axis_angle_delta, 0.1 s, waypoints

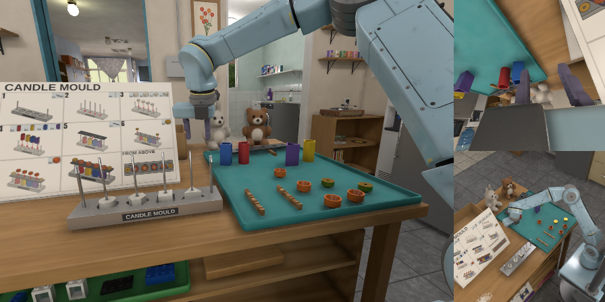R 569 236 123, 24 -7 -97, 29 96 0, 42. Base. Camera -26 321 232, 94 -23 -25, -24 -97 -1

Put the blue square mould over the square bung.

position: 5.3 -5.1 -1.0; rotation: 0.31 0.82 -0.48 11.5
base: 0.0 0.0 0.0
